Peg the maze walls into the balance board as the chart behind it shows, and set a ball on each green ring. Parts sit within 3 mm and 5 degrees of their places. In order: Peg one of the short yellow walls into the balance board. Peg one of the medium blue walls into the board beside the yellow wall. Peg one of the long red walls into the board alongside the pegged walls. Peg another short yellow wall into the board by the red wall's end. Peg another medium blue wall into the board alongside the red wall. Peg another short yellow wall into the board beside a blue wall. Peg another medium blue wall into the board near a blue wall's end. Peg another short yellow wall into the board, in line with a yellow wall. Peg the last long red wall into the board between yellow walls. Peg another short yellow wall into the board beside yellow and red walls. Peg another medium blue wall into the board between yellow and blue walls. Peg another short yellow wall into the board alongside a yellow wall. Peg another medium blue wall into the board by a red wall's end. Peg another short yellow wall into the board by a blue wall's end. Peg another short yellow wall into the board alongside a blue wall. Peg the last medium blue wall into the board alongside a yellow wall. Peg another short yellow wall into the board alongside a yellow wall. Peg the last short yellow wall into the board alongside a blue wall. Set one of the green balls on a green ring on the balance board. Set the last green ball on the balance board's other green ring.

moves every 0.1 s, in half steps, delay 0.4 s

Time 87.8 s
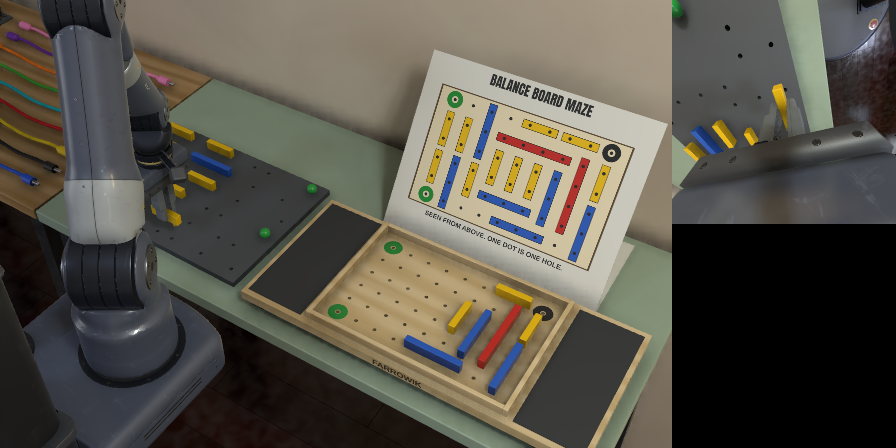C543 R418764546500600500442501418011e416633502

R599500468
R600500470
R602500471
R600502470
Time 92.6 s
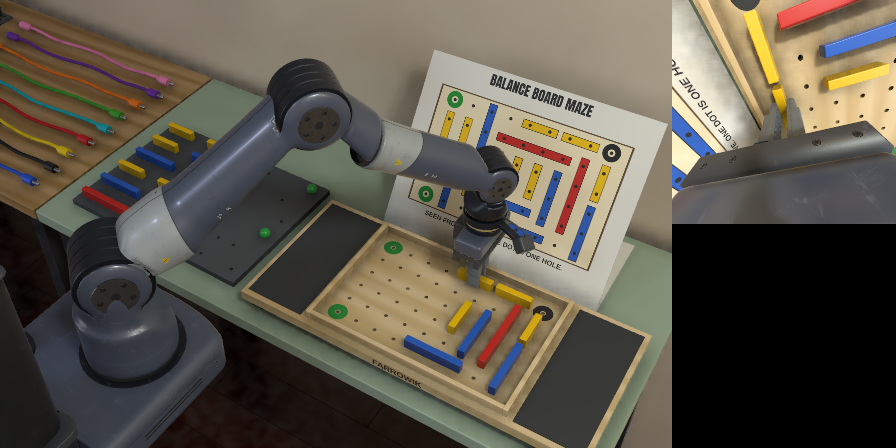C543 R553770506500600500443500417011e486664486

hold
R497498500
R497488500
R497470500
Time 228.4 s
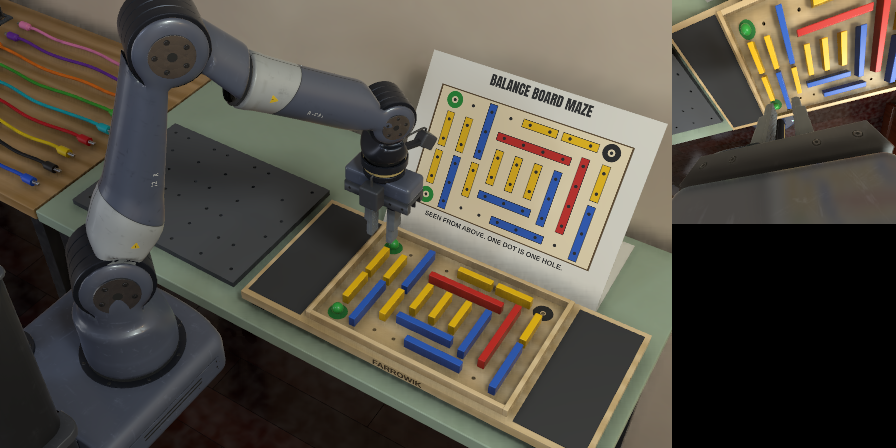C543 R512735499500600500583500444024e445631476

done
